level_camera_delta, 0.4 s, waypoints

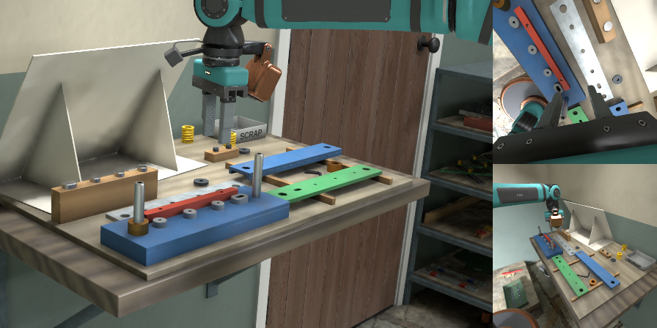R -29 339 1283, 0 100 -1, -53 1 85, 46. Base. Camera 493, 2 29 96, 100 -7 0

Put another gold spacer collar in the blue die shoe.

R592530624501487500500 B500500500
